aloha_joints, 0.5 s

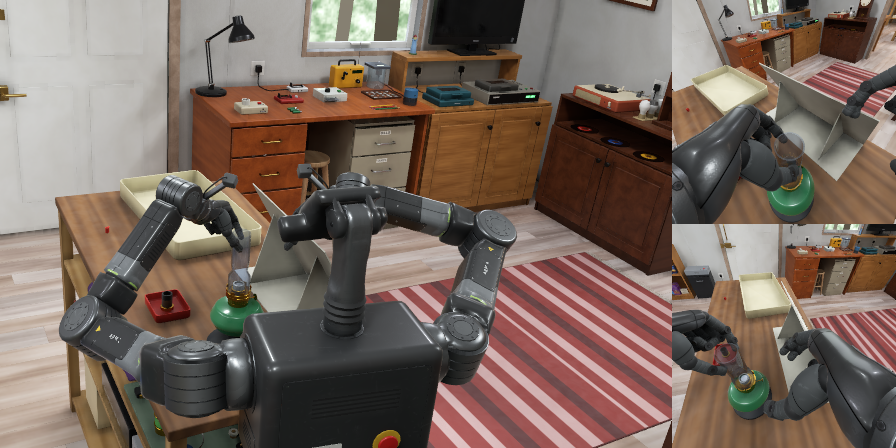R joints 106 39 -77 115 -113 82 -71, 488 -57 322, 19 51 -84, 94 -35 0, 70, tips 15 4 124, 24 89 125, 7 89 125, -10 40 66, -22 39 59. L joints 74 28 -40 94 70 -79 47, 545 44 289, -9 -54 -84, -96 26 -7, 23, tips 14 -20 124, 15 -71 125, 6 -45 63, -10 -43 56, -22 -41 51. Torso joints 306. Base. Camera -918 390 1049, 84 -33 -42, -32 -94 10
[1.283, 0.481, -0.705, 1.640, 1.214, -1.383, 0.818, 0.24, 0.014, -0.020, 0.124, 0.015, -0.071, 0.125, 0.006, -0.045, 0.063, -0.010, -0.043, 0.056, -0.022, -0.041, 0.051, 1.856, 0.684, -1.353, 2.009, -1.967, 1.423, -1.238, 0.72, 0.015, 0.004, 0.124, 0.024, 0.089, 0.125, 0.007, 0.089, 0.125, -0.010, 0.040, 0.066, -0.022, 0.039, 0.059, 0.306, 0.000, 0.000, 0.000]

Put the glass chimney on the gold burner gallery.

[1.305, 0.454, -0.715, 1.567, 1.228, -1.401, 0.805, 0.08, 0.017, -0.042, 0.119, 0.018, -0.050, 0.119, 0.007, -0.045, 0.063, -0.010, -0.043, 0.056, -0.021, -0.041, 0.051, 1.856, 0.684, -1.352, 2.009, -1.967, 1.423, -1.238, 0.72, 0.015, 0.005, 0.124, 0.024, 0.089, 0.125, 0.006, 0.089, 0.125, -0.010, 0.041, 0.066, -0.021, 0.040, 0.059, 0.306, 0.000, 0.000, 0.000]
